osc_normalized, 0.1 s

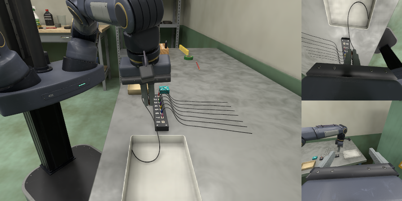R 343 -284 310, 92 38 -11, 38 -92 8, 110. L 604 -22 107, -10 27 -96, -81 -58 -8, 3. Camera 862 -368 328, -52 72 -46, 81 59 0

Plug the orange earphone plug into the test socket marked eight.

[0.000, 0.000, 0.000, 0.000, 0.000, 0.000, -1.00, -0.013, 0.000, -0.001, 0.032, 0.012, -0.010, 0.92]
